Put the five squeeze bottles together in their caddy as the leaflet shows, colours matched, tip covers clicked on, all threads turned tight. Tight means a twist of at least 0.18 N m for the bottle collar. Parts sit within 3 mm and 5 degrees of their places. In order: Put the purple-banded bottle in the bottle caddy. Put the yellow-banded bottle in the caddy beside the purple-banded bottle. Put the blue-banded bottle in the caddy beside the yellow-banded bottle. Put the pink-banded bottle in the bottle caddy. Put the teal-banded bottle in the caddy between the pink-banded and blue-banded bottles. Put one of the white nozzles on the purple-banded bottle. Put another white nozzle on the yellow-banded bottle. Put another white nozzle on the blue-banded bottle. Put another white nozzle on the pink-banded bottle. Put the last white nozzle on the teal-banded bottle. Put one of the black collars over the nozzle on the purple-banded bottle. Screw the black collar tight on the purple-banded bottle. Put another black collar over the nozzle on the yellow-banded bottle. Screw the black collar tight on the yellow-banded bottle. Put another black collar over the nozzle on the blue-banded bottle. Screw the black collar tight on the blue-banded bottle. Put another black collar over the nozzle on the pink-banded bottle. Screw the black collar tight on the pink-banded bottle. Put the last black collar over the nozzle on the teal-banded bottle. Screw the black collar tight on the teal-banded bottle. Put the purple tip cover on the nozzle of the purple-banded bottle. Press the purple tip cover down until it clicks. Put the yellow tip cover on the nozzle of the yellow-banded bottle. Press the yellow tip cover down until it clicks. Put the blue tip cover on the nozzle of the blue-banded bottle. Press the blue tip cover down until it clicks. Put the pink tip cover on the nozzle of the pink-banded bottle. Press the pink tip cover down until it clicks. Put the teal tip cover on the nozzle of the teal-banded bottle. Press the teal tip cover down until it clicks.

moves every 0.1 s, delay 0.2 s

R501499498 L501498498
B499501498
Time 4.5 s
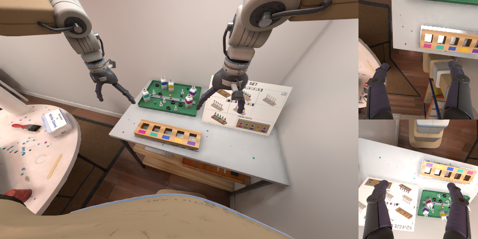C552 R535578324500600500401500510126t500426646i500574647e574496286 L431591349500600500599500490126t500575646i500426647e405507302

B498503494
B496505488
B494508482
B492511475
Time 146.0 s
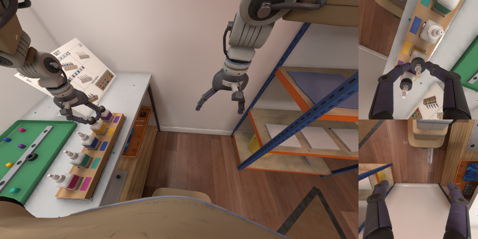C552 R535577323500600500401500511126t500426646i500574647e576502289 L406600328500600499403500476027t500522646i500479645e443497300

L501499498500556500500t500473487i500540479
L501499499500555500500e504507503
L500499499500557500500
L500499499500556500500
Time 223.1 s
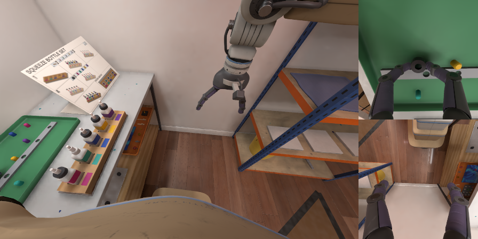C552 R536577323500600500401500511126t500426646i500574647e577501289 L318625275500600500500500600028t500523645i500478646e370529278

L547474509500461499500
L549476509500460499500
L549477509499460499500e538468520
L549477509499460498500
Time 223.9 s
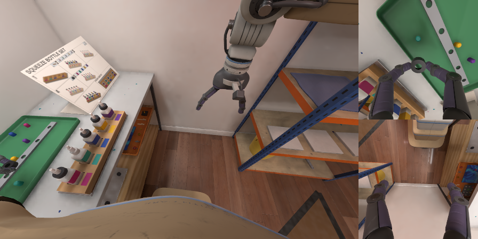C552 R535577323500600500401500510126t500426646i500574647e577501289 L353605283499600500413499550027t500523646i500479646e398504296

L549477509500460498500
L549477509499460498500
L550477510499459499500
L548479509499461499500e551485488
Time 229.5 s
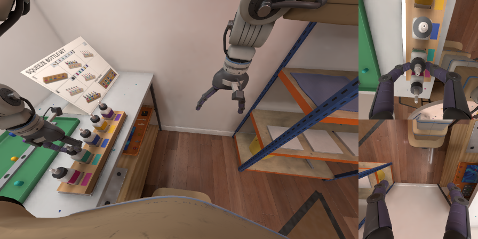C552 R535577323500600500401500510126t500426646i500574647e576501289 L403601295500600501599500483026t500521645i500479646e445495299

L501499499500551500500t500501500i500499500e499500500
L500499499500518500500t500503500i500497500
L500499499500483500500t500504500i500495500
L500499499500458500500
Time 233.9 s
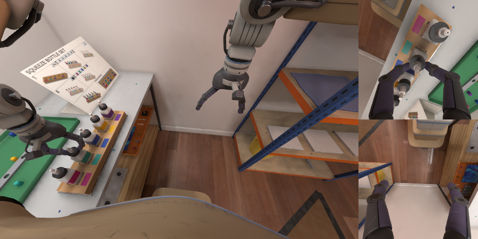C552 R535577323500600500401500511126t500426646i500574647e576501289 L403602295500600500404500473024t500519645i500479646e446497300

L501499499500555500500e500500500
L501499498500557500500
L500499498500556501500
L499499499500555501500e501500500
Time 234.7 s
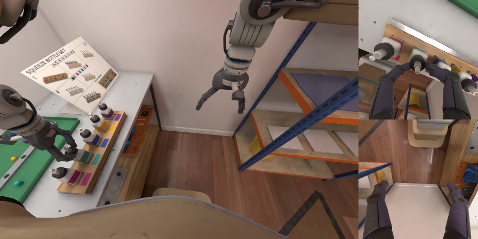C552 R535577323500600500401500511126t500426646i500574647e576501289 L404602295500600500480500598024t500519645i500479646e445497300

L500500499500555500500
L500500499500555500500e499500500
L500499499500555500500
L500499499500556500500
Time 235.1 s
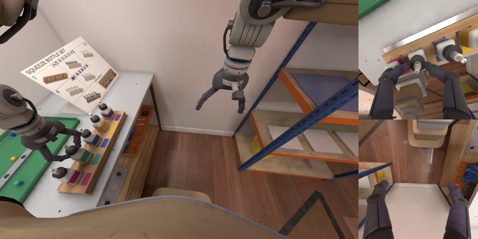C552 R535577323500600500401500511126t500426646i500574647e576501289 L403602295500600500550500587024t500519645i500479646e445497300

L500500499500556500500
L500500499500555500500e499499500
L501500499500555500500
L501500499500556500500i500540478
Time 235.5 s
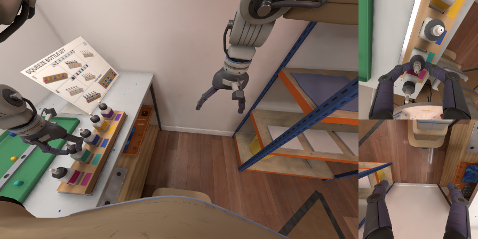C552 R535577323500600500401500511126t500426646i500574647e576501289 L403602295500600500599500512024t500519645i500479646e445496299

L500499499500556500500t500486495i500522492
L500499499500555500500t500499500i500501500e499499500
L501499499500535500500t500502500i500498500
L501499499500501500500t500504500i500497500
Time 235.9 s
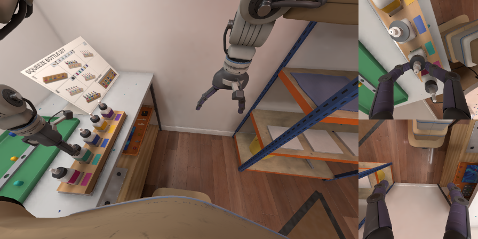C552 R535577323500600500401500511126t500426646i500574647e576501289 L403602295500600500576500435026t500520645i500478646e445496299

L501499499500469500500t500507500i500495500
L501499499500451500500t500508500i500494500
L500499499501444500500t500505500i500497500e501500501
L500498498501443500500
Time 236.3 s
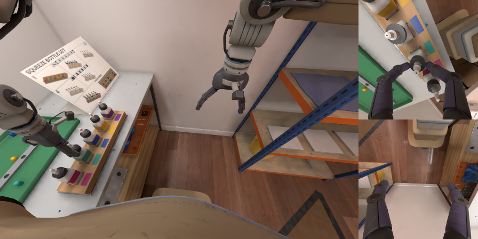C552 R535577323500600500401500510126t500426646i500574647e576501289 L404602295500600500588500452035t500526646i500474646e445496299

L501498498500441500500
L501499499500442500500e503501500
L501499499500441500500
L500498498500441500500
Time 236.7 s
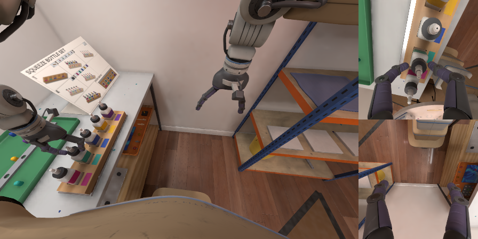C552 R535577323500600500401500511126t500426646i500574647e576501289 L403602295500600500594500534041t500529645i500471646e445496299

L500498498500441500500
L501498499501441500500e502501501
L501498499501442501500
L501499499500441500500e502500500
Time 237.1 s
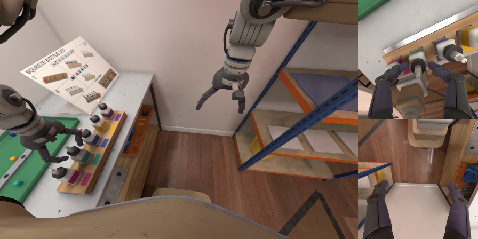C552 R535577323500600500401500511126t500426646i500574647e576501289 L403602295500600500524500597041t500529645i500471646e445497299

L501499499500443500500
L500498499500442500500
L500498499500441500500
L500499499501443500500e500500501
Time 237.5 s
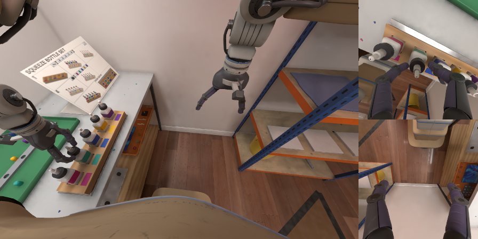C552 R535577323500600500401500511126t500426646i500574647e576501289 L403602295499600500441500580041t500529645i500471646e446497300

L501499498501446500500t500496500i500505500
L501498498500453500500
L501498499500466500500
L500499499500484500500t500496500i500505500
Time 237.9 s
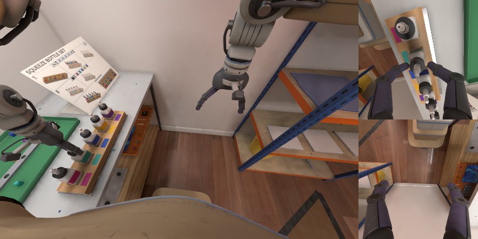C552 R535577323500600500401500511126t500426646i500574647e576501289 L404602295499600500403499523037t500527645i500473646e446497300

Li500505500
Lt500496500i500501500
L501498499t500496499i500508498
L501498499500512500500t500485494i500524490
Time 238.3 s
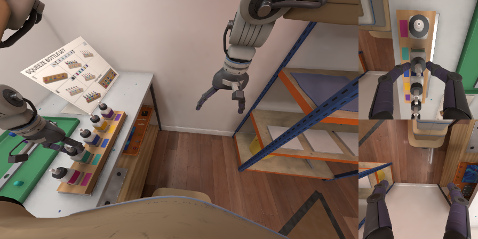C552 R535577323500600500401500511126t500426646i500574647e576501289 L403602295499600500400499501030t500524646i500477647e446498300

L501499499500531500500t500476489i500538480e499499499
L501499499500545500500t500473488i500540478
L500499498500550500500t500473488
L500499498500550500500
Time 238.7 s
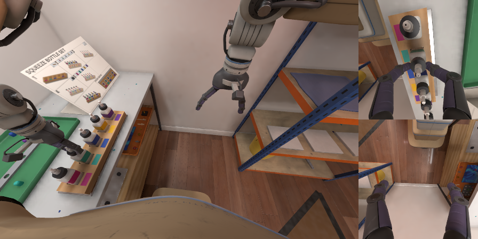C552 R535577323500600500401500511126t500426646i500574647e576501289 L404602295500600500408500539026t500522645i500479646e446497300

L500499499500550500500e499499500
L500499499500551500500
L501499498500551500500
L501499498500551500500
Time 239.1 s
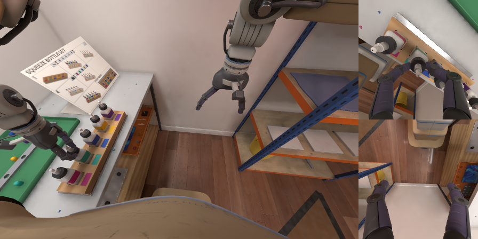C552 R535577323500600500401500511126t500426646i500574647e576501289 L403602295500600500450500587026t500521645i500479646e445497300

L501499499500550500500e500499499
L500499499500550500500
L500499499500551500500
L500499499500542500500
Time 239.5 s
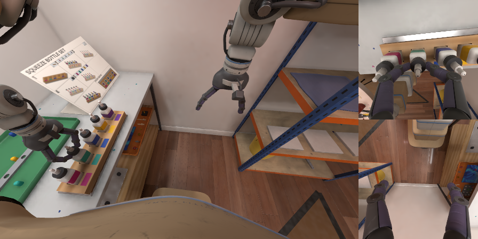C552 R535577323500600500401500511126t500426646i500574647e576501289 L403602295500600500524500597026t500521645i500479646e445497300

L501499499500528500500
L501499498500518500500
L500499498500514500500e499499500
L500499499500514500500
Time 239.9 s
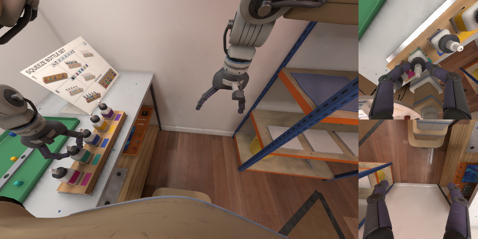C552 R535577323500600500401500511126t500426646i500574647e576501289 L404602295500600500572500569026t500521645i500479646e445497300

L500499499501514501500
L500499499500513501500
L500499499500513500500
L500499499500514500500
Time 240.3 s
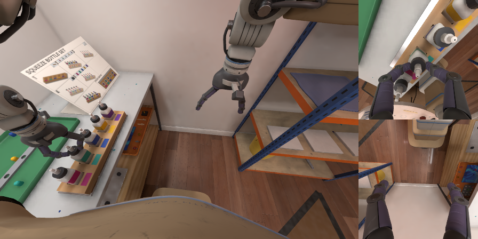C552 R535577323500600500401500510126t500426646i500574647e576501289 L403603295499600500585500553026t500521645i500479646e445497300

L500499498500514500500
L500499498500514500500
L500499499500514500500
L500499499500512501500
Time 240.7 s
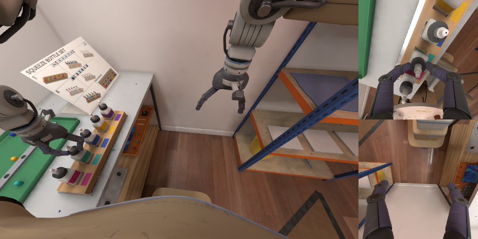C552 R535577323500600500401500511126t500426646i500574647e576501289 L403603295500600500594500535026t500522645i500479646e445497300

L500499499500498500500
hold
hold
hold
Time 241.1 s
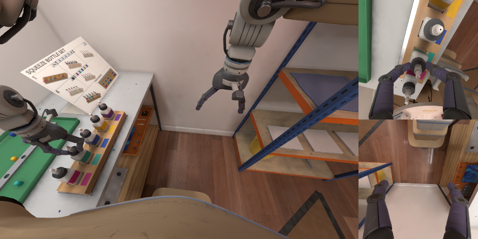C552 R535577323500600500401500510126t500426646i500574647e576501289 L403603295500600500595500533026t500522645i500479646e444497300

hold
Lt500478491i500533485
Lt500491497i500514496
Lt500501500i500499500
Lt500503500i500497500
Li500498500
hold
L501497498t500504500i500496500
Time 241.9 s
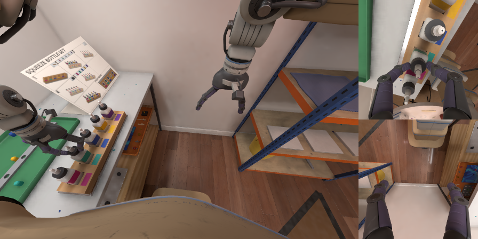C552 R535577323500600500401500511126t500426646i500574647e576501289 L403603295500600500595500532032t500525645i500476646e445497300

L501487498t500505500i500495500
L500474499
L496461500501500501500t500502501i500497500
L490454501502499501500
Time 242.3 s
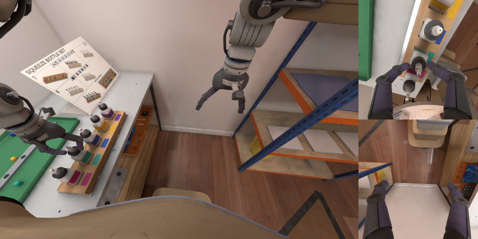C552 R535577323500600500401500511126t500426646i500574647e576501289 L403598295500600500595500532041t500529645i500472646e447493297

L473472506503498501500e483483489
L455497511504498502500t500496500i500504500e459498508
L447516514504498502500t500495500e448511518
L444522514504497502500t500495500i500504500e445517518
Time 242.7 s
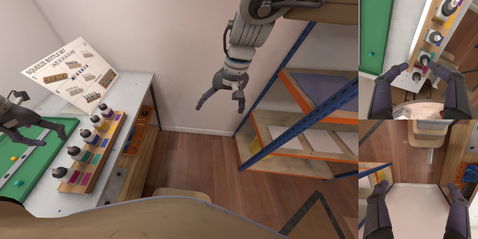C552 R535577323500600500401500510126t500426646i500574647e575501290 L395586297499600504594500534043t500530646i500471646e445486291

L446523513504497502500t500495500i500504500e447521514
L448523512505498503500t500499500i500501500e450523510
L448523513505498503500t500493498i500510498e451524506
L447523513505498503500t500499500i500503500e452525501
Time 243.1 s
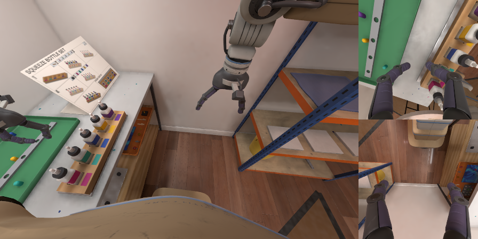C552 R535577323500600500401500511126t500426646i500574647e576501289 L372595303497600509593500537031t500523646i500476646e422491297

L447524514506498503500t500491498i500512497
L447524513506497503500t500502501i500498501
L447523513506497503500
L448522513505498503500
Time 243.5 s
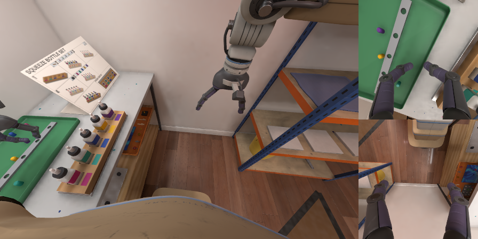C552 R535577323500600500401500511126t500426646i500574647e577501289 L346608310493599516592500540017t500517645i500484645e396506296

L451521513505498503500
L455520512505498503500
L461517510505498503500
L471512507504498502500
